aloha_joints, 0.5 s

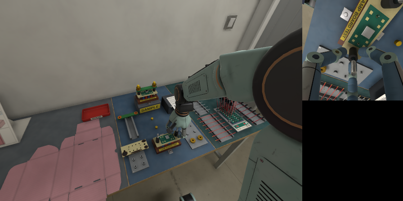R joints 10 2 123 3 44 -13, 349 -61 82, 0 0 -100, 100 2 0, 26, tips 0 -21 147, 18 10 147, -18 11 147. Torso joints 153. Base. Camera 61 181 611, 70 -26 -67, -34 -94 0
[0.171, 0.034, 2.142, 0.046, 0.767, -0.219, 0.18, 0.000, -0.021, 0.147, 0.018, 0.010, 0.147, -0.018, 0.011, 0.147, 0.153, 0.000, 0.000, 0.000]

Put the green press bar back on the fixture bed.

[0.174, -0.062, 2.054, 0.040, 0.950, -0.212, 0.43, 0.000, -0.039, 0.146, 0.033, 0.020, 0.147, -0.033, 0.019, 0.147, 0.153, 0.000, 0.000, 0.000]
